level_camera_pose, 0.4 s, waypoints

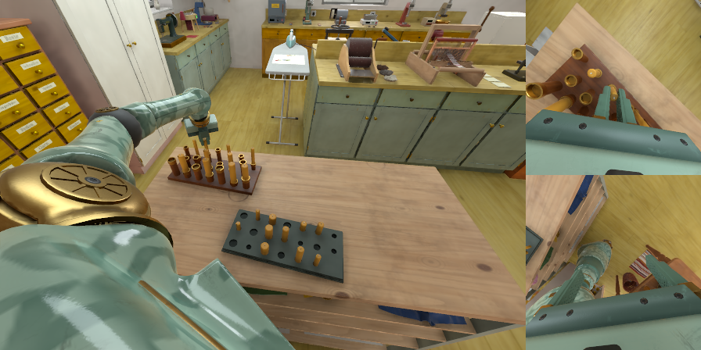R 444 245 -117, -1 100 1, 70 1 -71, 110. L -234 489 697, -11 95 29, 93 0 36, 12. Base. Camera 613, 0 70 72, 100 0 0
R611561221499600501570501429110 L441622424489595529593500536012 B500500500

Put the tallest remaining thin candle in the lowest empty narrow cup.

L442625424489595529593500536000
